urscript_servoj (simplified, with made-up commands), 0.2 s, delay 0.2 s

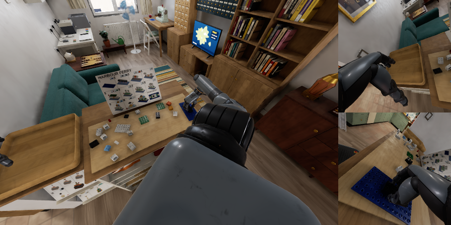R joints -15 53 27 62 91 -87 -101, 270 -646 40, 0 -1 -100, 58 81 -1, 25, tips 17 24 123, 25 66 124, 6 66 124, -14 43 57. L joints 48 39 -34 115 35 -100 55, 596 109 362, 0 0 -100, -100 0 0, 96, tips 17 13 122, 29 -106 123, 6 -107 125, -18 -107 121. Torso joints 807. Base. Head -58 51. Camera 90 -63 707, 34 -53 -77, -85 -53 0
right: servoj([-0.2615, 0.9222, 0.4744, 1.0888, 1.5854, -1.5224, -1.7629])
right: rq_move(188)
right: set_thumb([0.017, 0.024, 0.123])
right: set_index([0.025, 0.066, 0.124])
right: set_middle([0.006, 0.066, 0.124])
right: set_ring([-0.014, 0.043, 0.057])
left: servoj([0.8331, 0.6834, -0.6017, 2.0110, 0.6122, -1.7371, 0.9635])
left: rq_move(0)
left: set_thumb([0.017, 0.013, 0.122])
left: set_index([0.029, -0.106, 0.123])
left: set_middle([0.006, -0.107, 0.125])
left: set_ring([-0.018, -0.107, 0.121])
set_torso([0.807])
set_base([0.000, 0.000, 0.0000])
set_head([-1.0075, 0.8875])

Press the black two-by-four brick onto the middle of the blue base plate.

right: servoj([-0.2103, 0.9136, 0.4375, 1.0087, 1.5615, -1.5025, -1.8076])
right: rq_move(227)
right: set_thumb([0.021, 0.060, 0.110])
right: set_index([0.024, 0.048, 0.118])
right: set_middle([0.006, 0.048, 0.117])
right: set_ring([-0.013, 0.042, 0.057])
left: servoj([0.8453, 0.6742, -0.6117, 1.9971, 0.6097, -1.7385, 0.9656])
set_base([0.000, 0.000, 0.0002])
